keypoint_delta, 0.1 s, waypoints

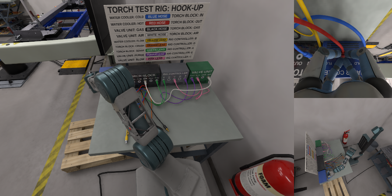R -259 602 658, -7 73 68, -76 -48 44, 11, tips 0 -20 156, 19 0 155, 0 10 151, -9 0 151. Base. Head -6 49. Camera 687, 0 75 66, 100 0 0

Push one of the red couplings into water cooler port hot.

R500501500492493509508503499t500526484i461500470m500474479r526500479 B500500500 E500500
